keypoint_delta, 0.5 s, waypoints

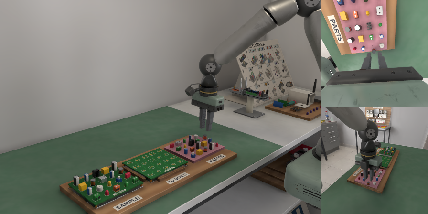R 175 469 1182, 0 100 0, -67 0 74, 19. Camera 1397, 1 32 95, 100 -3 0

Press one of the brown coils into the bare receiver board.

R500503500501499501499500499
